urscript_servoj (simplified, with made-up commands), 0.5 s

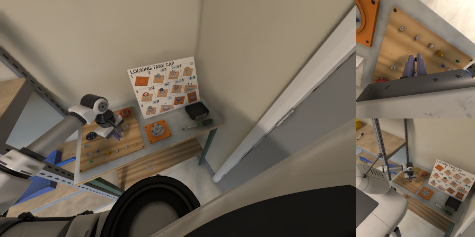R joints -75 93 89 119 87 89 92, 650 112 873, 0 0 -100, -69 73 0, 8. Torso joints 602. Base. Camera 240 -32 1389, 59 -27 -76, -41 -91 0
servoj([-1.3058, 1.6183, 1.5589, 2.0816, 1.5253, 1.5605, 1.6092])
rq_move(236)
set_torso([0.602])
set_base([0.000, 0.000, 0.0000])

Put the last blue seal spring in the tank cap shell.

servoj([-1.0948, 1.6336, 1.5424, 2.1821, 1.5037, 1.5613, 1.3237])
rq_move(255)
set_torso([0.600])
